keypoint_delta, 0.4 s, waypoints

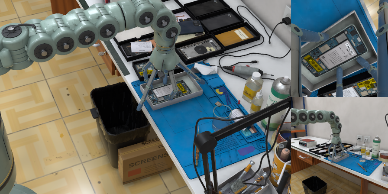R 93 1141 1132, 3 100 2, -46 0 89, 77, tips 0 -46 191, 115 -37 184, 27 37 191, -25 34 191, -132 -43 171. Camera 1158, 2 72 69, 100 -3 0

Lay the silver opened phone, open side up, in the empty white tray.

R499492500505499496501500504t500499500i503499498m501501500r499502500l501500501
